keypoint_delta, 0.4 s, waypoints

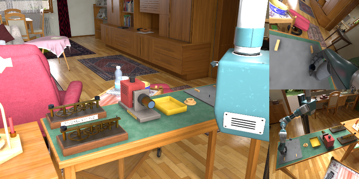R 509 527 1458, -1 100 0, 14 0 99, 18, tips 15 27 124, 24 60 125, 6 61 125, -10 40 62, -21 39 56. Base. Camera 553, 0 34 94, 100 1 0

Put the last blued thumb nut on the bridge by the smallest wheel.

R500448499503500515498500487t500507498i499496499m500496499r500501497l500501498 B500500500
